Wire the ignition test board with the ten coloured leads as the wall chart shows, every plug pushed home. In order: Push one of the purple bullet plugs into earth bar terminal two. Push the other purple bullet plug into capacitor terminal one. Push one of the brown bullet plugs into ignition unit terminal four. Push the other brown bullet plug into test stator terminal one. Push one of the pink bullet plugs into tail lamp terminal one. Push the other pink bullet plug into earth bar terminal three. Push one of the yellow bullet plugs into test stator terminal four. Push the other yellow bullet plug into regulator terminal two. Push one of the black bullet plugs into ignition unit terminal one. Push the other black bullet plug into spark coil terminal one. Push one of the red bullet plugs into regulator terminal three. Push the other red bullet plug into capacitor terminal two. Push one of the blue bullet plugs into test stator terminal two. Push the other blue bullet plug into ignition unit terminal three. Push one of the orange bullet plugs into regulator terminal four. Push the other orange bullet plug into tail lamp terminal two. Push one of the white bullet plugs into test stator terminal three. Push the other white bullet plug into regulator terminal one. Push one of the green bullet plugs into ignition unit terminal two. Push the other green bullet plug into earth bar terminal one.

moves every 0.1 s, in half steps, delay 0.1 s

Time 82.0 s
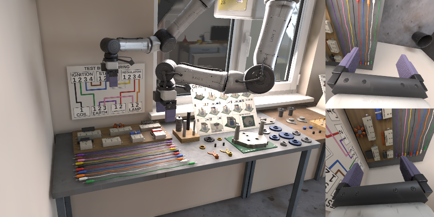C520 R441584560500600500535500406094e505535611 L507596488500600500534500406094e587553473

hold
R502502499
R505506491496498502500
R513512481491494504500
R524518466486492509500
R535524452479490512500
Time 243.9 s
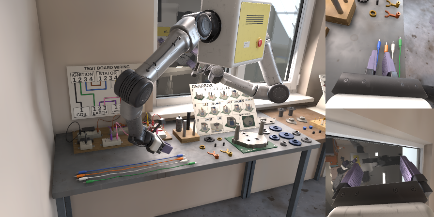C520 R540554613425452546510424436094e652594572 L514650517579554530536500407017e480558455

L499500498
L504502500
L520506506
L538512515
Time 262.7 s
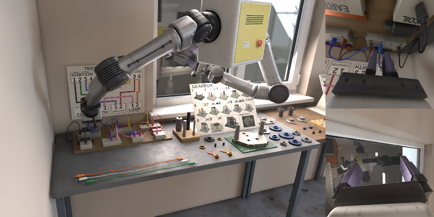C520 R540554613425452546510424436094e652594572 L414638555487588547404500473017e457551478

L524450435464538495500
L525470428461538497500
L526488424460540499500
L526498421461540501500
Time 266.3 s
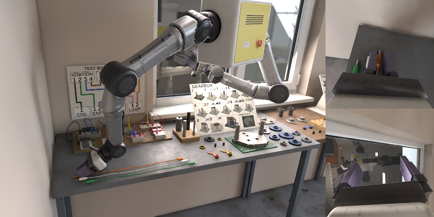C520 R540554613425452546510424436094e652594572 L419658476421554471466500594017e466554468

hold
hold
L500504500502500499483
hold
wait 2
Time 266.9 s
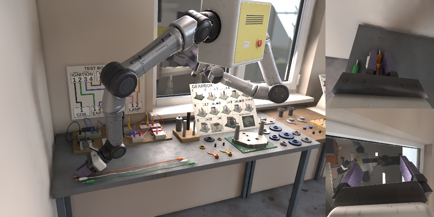C520 R540554613425452546510424436094e652594572 L419658476421554471466499594017e466555468

hold
L499504507500500500500
hold
hold
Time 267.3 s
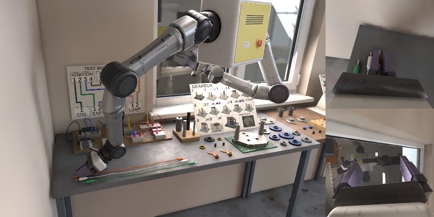C520 R540554613425452546510424436094e652594572 L420658476421554471465500594009e466555468

L503482512503498496500
L509458523505492491500
L516428532507484486500
L525410543510476480500
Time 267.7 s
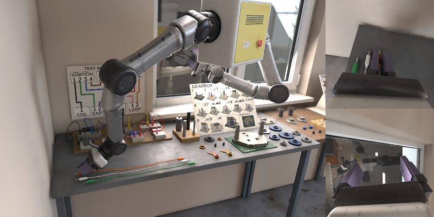C520 R540554613425452546510424436094e652594572 L421654478423557470463500593009e465551466

L537404564514470473500
L546408582517466470500
L556420595520464468500
L563434600523464469500
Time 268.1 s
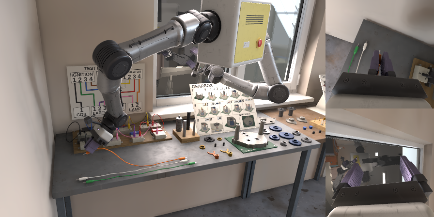C520 R540554613425452546510424436094e652594572 L428635491442572462445499584009e462536461

L568446605525464473500
L570458610526464475500e481506529
L571468612527464474500
L573478611528462475500
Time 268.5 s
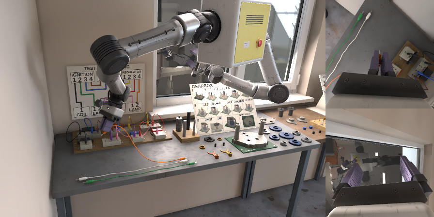C520 R540554613425452546510424436094e652594572 L442623513467588465425499567009e459533463

L577486610530462479500
L578492613533464482500
L577492614534464484500
L576494612535464485500
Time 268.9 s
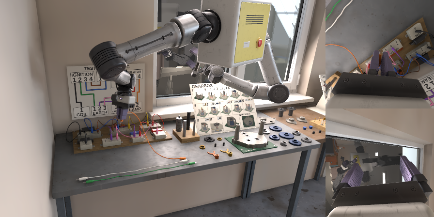C520 R540554613425452546510424436094e652594572 L457619536489597480410499544009e456540471

L579494609536464487500
L580496608537464489500
L580496608537464494500
L579500609536464496500
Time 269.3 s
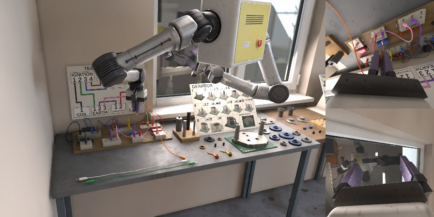C520 R540554613425452546510424436094e652594572 L474618559500600504402499519009e456551480

L578510607537464498500e525576557
L574526600538464500500e538582553
L566552583539464503500
L553574564537466507500
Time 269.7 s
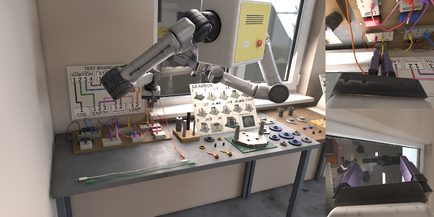C520 R540554613425452546510424436094e652594572 L490620582497595530400500492009e462567492

L536592538530470508500
L519596517526474508500
L507582501518484505500
L502560495509492505500
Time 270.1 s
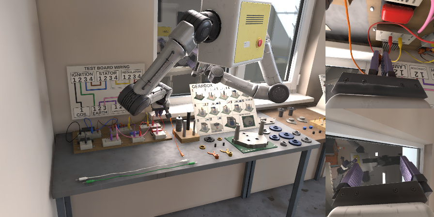C520 R540554613425452546510424436094e652594572 L498637592484586549405500470009e477583494

L496532497504496503500
hold
hold
hold
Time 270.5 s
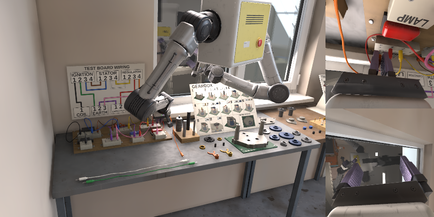C520 R540554613425452546510424436094e652594572 L499645591481583552406500466009e482586493

hold
L502506499
L502510499
L502512499e495500504
L500510500e495498504
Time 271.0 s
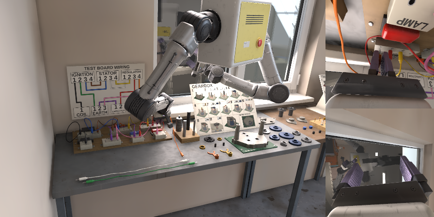C520 R540554613425452546510424436094e652594572 L499647591481583552406500466009e482587493

L497508499
L500508500
hold
hold
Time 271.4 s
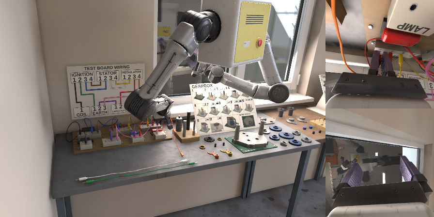C520 R540554613425452546510424436094e652594572 L499648591481583552406500466009e482586493

hold
L499508498
L498514496
L500518496
L500518496
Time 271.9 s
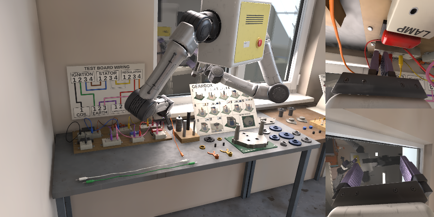C520 R540554613425452546510424436094e652594572 L499649591481583553406500466009e482587493

L500520496
L500520496
L500516496
hold
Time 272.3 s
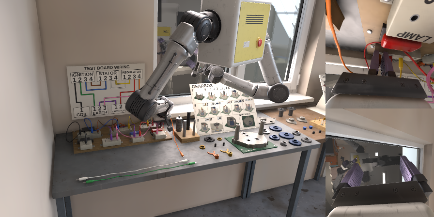C520 R540554613425452546510424436094e652594572 L499651591481582553406500466009e483587493

hold
L500508496
L499502498496500500510
L499500498496500500508
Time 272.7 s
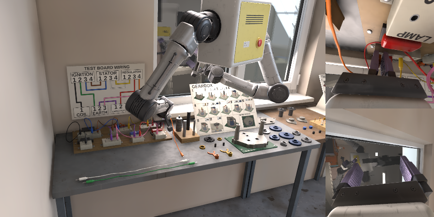C520 R540554613425452546510424436094e652594572 L499651591481583553406500466009e483587493

hold
hold
hold
hold
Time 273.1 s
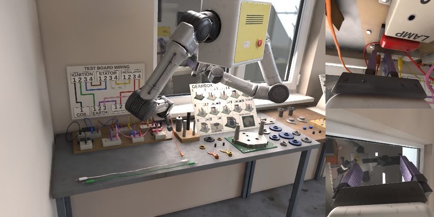C520 R540554613425452546510424436094e652594572 L499651591481583552406500466017e483587493

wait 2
L502482495499500498500
L506462488495500498503
L507440481487500495500
L510424475476500492500
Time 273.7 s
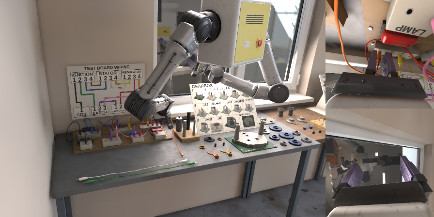C520 R540554613425452546510424436094e652594572 L499647590482584550406500466017e481586492

L514420469465498488500
L519428460457498485500e465480528
L522446454452500483500
L525466450449500482500
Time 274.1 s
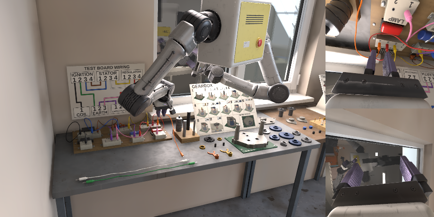C520 R540554613425452546510424436094e652594572 L502631583489595530406500465020e475582495

L526484448448500480500
L527494445448498480500
L526498443448498480500
L527498445448500480500e494500529
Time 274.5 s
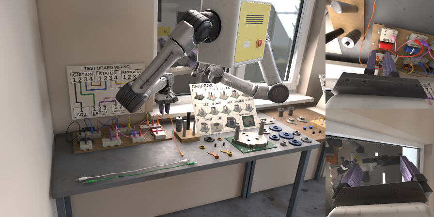C520 R540554613425452546510424436094e652594572 L508626572502600494406500465020e473581500

L528496447448500480500e480488536
L527496445447498481500e475482536
L529500440448498480500e477482531
L533504433448498480500e481486525
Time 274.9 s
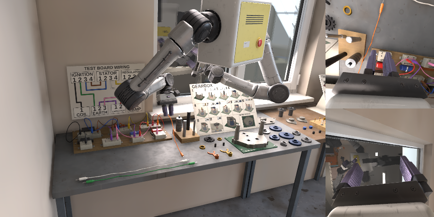C520 R540554613425452546510424436094e652594572 L513626561516590459406500465020e470580507

L536512427449498482500e486490518
L537518425454498482500e491492513
L535522430459500484500e493492512
L528520442468500489500e493492514
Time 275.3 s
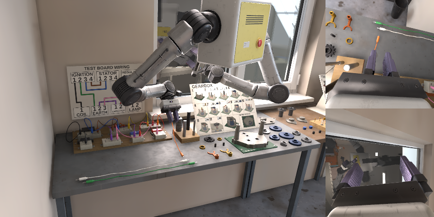C520 R540554613425452546510424436094e652594572 L521628546527567431407500464020e466577510

L518512467481498493500e494494512
L506504488
hold
hold
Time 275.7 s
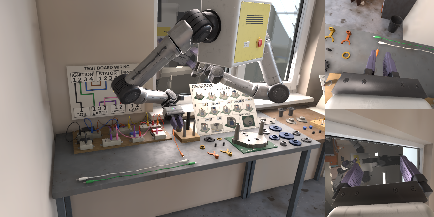C520 R540554613425452546510424436094e652594572 L525631538531554422407500463020e465576512

L506512484500502500497e497496499
L512526465500502500497e495494498
L514536456e501500488
L514542456502500499500e508508480
